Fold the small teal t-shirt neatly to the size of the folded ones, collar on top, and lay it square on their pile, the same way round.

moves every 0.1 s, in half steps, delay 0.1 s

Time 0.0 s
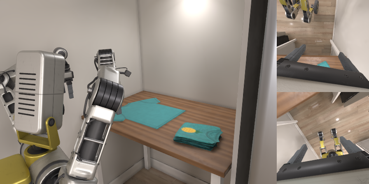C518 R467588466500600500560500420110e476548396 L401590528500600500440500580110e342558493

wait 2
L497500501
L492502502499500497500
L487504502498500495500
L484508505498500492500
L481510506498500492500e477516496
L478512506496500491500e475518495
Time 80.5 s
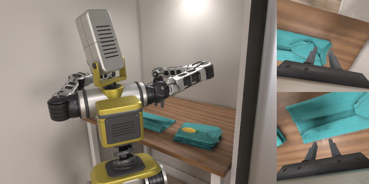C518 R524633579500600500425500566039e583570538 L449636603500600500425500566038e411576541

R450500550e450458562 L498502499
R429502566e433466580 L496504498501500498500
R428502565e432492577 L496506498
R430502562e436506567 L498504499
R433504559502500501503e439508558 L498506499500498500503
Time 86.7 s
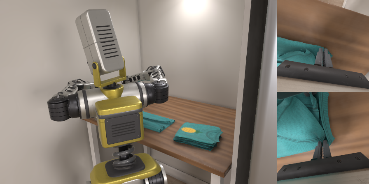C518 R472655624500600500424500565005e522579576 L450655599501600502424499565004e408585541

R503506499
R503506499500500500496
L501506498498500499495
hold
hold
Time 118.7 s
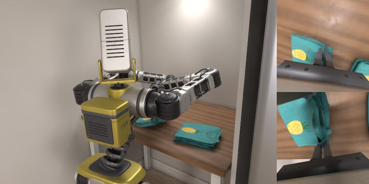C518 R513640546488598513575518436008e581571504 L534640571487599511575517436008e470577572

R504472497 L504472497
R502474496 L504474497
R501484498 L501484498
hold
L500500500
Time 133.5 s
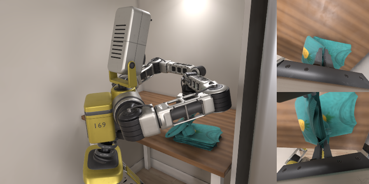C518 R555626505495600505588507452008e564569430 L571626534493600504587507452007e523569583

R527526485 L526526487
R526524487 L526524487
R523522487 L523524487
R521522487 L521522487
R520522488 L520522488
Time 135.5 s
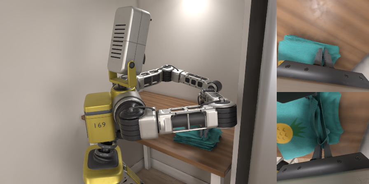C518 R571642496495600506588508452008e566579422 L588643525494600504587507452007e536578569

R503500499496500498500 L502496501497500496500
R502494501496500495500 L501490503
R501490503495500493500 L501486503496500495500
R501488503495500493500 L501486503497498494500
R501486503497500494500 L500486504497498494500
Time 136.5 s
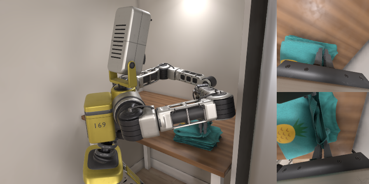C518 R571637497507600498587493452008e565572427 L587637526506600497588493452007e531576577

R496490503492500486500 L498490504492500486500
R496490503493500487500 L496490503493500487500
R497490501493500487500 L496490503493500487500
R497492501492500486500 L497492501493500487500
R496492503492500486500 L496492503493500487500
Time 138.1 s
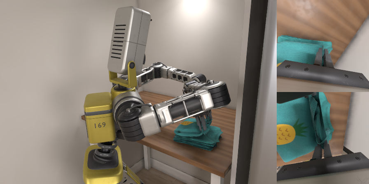C518 R573634497526596488584472454008e563566433 L589634526525596487584472454007e524576584

R516504493497500496500 L516504493498500499500
R513506493 L513504493497500496500
R509506496499500497500 L511506497
R506506497499500497500 L506506497499500497500
R503508499 L504508497
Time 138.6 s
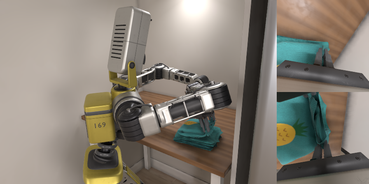C518 R576636495528595487584469455008e563567432 L592636524527595485583469454007e525577583

R500510500 L500510500
R500512500 L500512500
R500512500 L500512500
R499512502501500503500 L499512502501500503500
R497510501503500506500 L496510503503500506500
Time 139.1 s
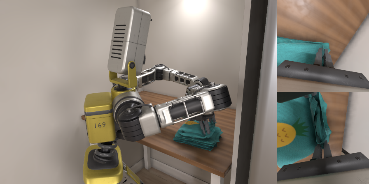C518 R576639495527595487584470455008e563568432 L592638524526595486584470454007e526579582

R496508503505500507500 L496508503505500507500
R495506504505500507500 L496506503503500506500
R494508503503500506500 L495506504503500506500
R494508503503500506500 L494508503505500507500
R494508503505500507500 L494508503505500507500
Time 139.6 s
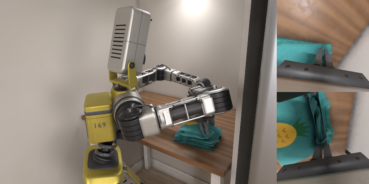C518 R575640496521597491585477453008e564571431 L591641525520597489585478453007e528579581

R494506503504500509500 L494506503503500506500
R494506503502500508500 L494506503502500508500
R495508502503500506500 L496506503504500509500
R495508502504500509500 L497506501505500507500
R495508502506498510500 L497506501505500507500
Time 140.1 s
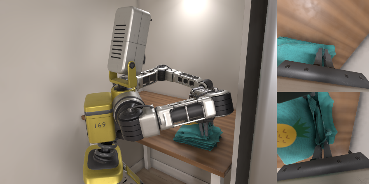C518 R574642497514599495586485452008e565573429 L589642526513599493587485452007e530579578

R496510503506498510500 L498506504506500510500
R496510503505500512500 L499506502506500510500
R495512502505500512500 L497506501506500510500
R495512502505500512500 L497506501504500509500
L499504502503500506500e509496489
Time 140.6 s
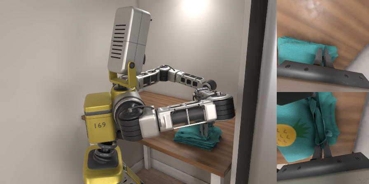C518 R573642497505600500587496451008e565575426 L589643526504600498588496452007e533579575

Le502496496
hold
hold
R496500500 L499494502
R493490501 L496484503
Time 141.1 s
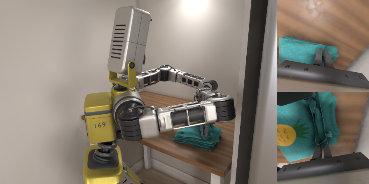C518 R573642497505600500587496451008e565575426 L589643526503600498588497452007e533578574

R492484502 L496478503
R494478503 L496476503
R494476503 L496476503
R494476503 L495476504
R494476503 L494474503
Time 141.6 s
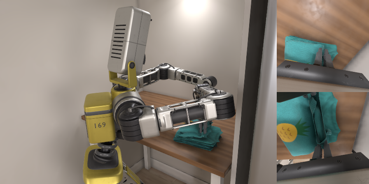C518 R571637498504600500588496452008e565573426 L587636527503600498588497452007e532575576

R494474503 L494474503
R493474505501498503500 L491474504e493480505
R490474506503498504500 L490474506501500503500
R489472508503500504500 L487474507503500504500
R487472507 L487472507503500504500
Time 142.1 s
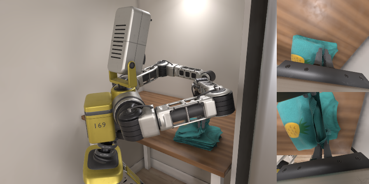C518 R569629499502600501588498452008e564569427 L585629528502600499588498452007e530571577

R484472507503500504500 L486472508503500504500
R484472509503500504500 L484472509503500504500
R483472511502500505500 L484472509503500504500
R483474511 L483474511
R483474511503500504500 L483474511501500503500
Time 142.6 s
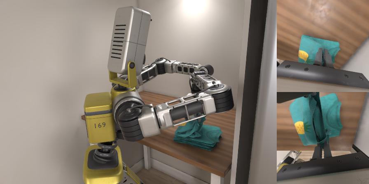C518 R564622502499600502588502452008e564566428 L580622531499600501588501452007e527568579

R481472510503500504500 L481472510502500505500
R481472510 L482472508
R481472510501500503500 L481474510
R480474512 L480474512502500501500
R477474513501500503500 L477474513
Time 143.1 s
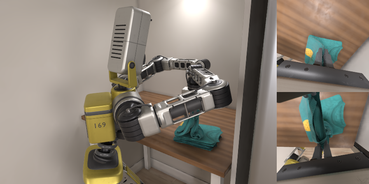C518 R559614504497600503588504452008e562563430 L575614534497600502588504452007e524565581

R477472513 L477472513501500503500
R477474513502500501500 L477472513e484484509
R477476513503500504500 L477474513501500503500
R477476513 L477476513
R480476512e491480511 L480478512501500503500
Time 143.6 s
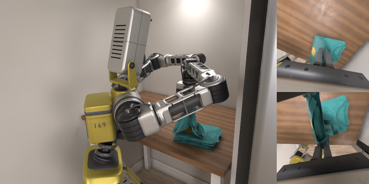C518 R553607508495600505588507452008e561560433 L569607537495600503587506452007e519562584

R483478511502500501500 L480480512
R484480509 L484482509502500501500
R484482509 L486482508
R484484507 L486482508
R486484508 L486484508
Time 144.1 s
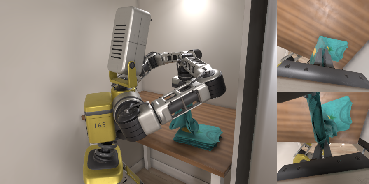C518 R548602510495600505588507452008e559556436 L564602540494600503587507452007e516561587

R486486508 L487486507
R489488508 L488488505
R494492503 L494492503
hold
L500500500
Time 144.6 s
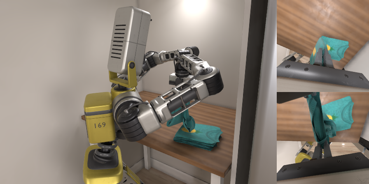C518 R546599511495600505588507452008e558555438 L562599541494600503587507452007e514560588

hold
hold
hold
hold
hold
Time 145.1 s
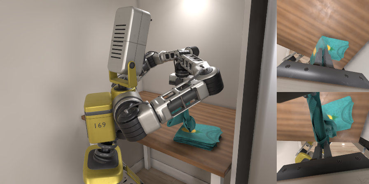C518 R546599511495600505588507452008e558555438 L562599541494600503587507452007e514560588

hold
hold
hold
hold
hold
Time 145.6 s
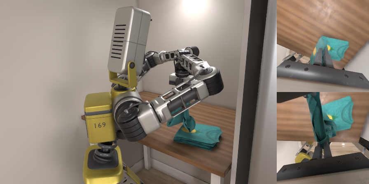C518 R546600511495600505588507452008e558555438 L562599541494600503587507452007e514560588

hold
hold
hold
hold
hold
hold
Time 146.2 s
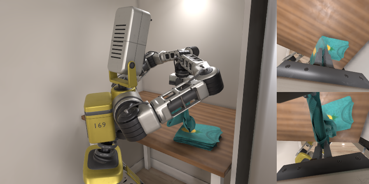C518 R546599511495600505588507452008e558555438 L562599541494600503587507452007e514560588

hold
hold
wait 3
R504508497498500499500 L504508497498500499500
R508518493 L508518493
R509522491497500496500 L511522492497500496500
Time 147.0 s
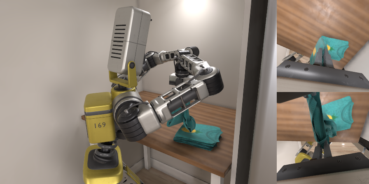C518 R547601511495600504588506452008e558555437 L563601540495600502587506452007e515561588

R512522491 L512522491498500495500
R512522491497500496500 L509522491498500495500
R512522491497500496500 L512524491497500496500
R512524491498500495500 L512524491497500496500
R513526489498500495500 L513526489497500496500e506504497
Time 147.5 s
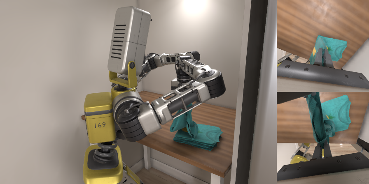C518 R550607509499600502588502452008e560557436 L566607538498600501588502452007e516564588

R515526490497500496500 L515526490497500496500
R516526491497500496500 L517526489498500495500
R517530489497500496500 L517530489498500495500
R518530487498500495500 L519532490496500495500
R520532488498500495500 L520532488496500495500
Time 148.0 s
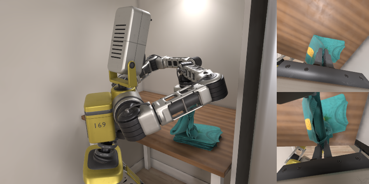C518 R554615506503600500588497452008e561560434 L570615535503600499588497452007e518566587

R522532489497500496500 L522532489498500495500
R522532489497500496500 L522532489498500495500
R523532487497500494500 L522532489497500494500
R520530488497500494500 L522530489497500494500
R520528488497500496500 L520528488497500496500
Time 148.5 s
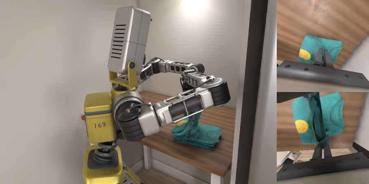C518 R560623503508600498587492452008e562564432 L576623532507600496587492452007e521570585

R519528490497500496500 L520530488497500496500
R519530490 L519530490e513506489
R519528490499500497500e502506492 L518530492499500497500
R520526488499500497500 L519528490499500497500
R519524490 L517528489499500497500
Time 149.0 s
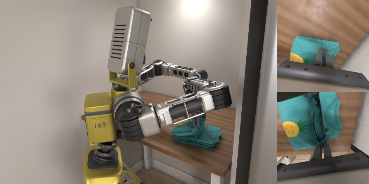C518 R565631500511599496587488452008e563567430 L581631529510599494587488452007e525573583

R516526491499500497500 L517524489
R516524491 L516522491499500497500
R514520492 L514518492
R513518493 L513512493500500500500
R510516494501500503500 L511508492501500503500
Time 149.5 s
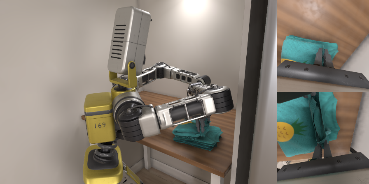C518 R570637497512599496587487452008e564570429 L586637527511599494587487452007e528576580

R510514494502500505500 L509506496502498505500
R507512495503500506500 L507506495503500506500
R506512497504500505500 L506506497504500505500
R505512496503500504500 L505504498503500504500
R504512497503500506500 L503502499503500506500
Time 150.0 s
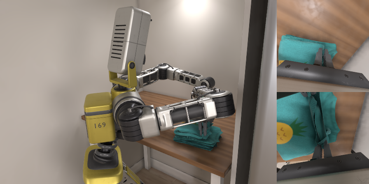C518 R572641496508600498587492452008e565573426 L588639525507600496587492452007e531576576

R503512499505500507500 L501502498505500507500
R501510498505500507500 L501504498505500507500
R500510500502500508500 L502502501503500506500
R500510500 L499502502502500505500
hold
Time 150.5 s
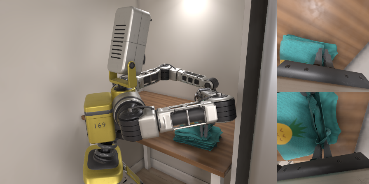C518 R572642496501600502588500452008e565575424 L588640525500600500588500452007e534576573

L500500500
hold
hold
R498508499502500505500
R498508499504500509505
R501508498506500510500
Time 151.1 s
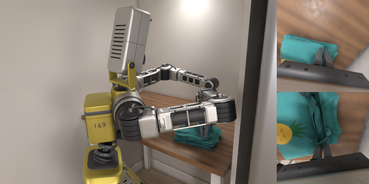C518 R572642496498600504588504452011e566576423 L588640525500600500588500452007e534577573

R501508498503500511503
hold
R501506498501500503504
R502506496
R504504497500500500505
